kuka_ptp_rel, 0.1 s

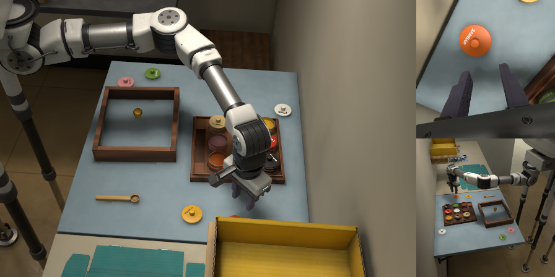R joints -5 96 99 77 82 83 73, 747 -335 79, 0 0 -100, -59 81 0, 36. Torso joints 660. Base. Camera 573 -955 1026, 9 65 -75, 99 -11 2

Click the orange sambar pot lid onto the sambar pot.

PTP_REL {A1 0.65, A2 -0.72, A3 0.52, A4 0.17, A5 0.61, A6 -0.72, A7 -0.87}
